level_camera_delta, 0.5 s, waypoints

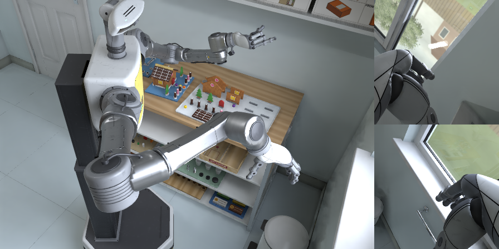R 274 769 605, 0 100 0, 100 0 3, 104, tips 9 -10 133, 25 112 135, 7 113 135, -11 113 131. L 379 695 1319, 89 -39 23, -20 13 97, 73, tips 9 10 133, 17 -111 135, 7 -47 80, -11 -43 71. Base. Camera 1265, 3 69 72, 100 -4 0

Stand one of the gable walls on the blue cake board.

R500500500500500500500t500500500 L418669671388464566499t500500500i500498500m500500500r500500501 B500500500
